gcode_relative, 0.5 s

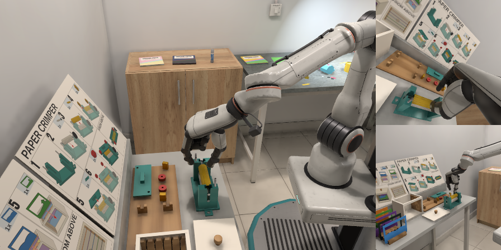R 538 201 123, 8 -8 -99, 100 -3 8, 20, tips 21 38 177, 21 95 178, 10 62 96, -14 58 85, -32 57 77. Base. Camera 511 891 678, 8 -85 -53, -100 -9 -1

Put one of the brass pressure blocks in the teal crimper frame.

G91 G1 X44.2 Y-31.3 Z-0.2 A1.8 B1.6 C-36.2 S19.0
M100 (middle) -0.9 -2.1 4.2
M100 (ring) 0.5 -1.6 5.5
M100 (little) 0.6 -1.1 3.5
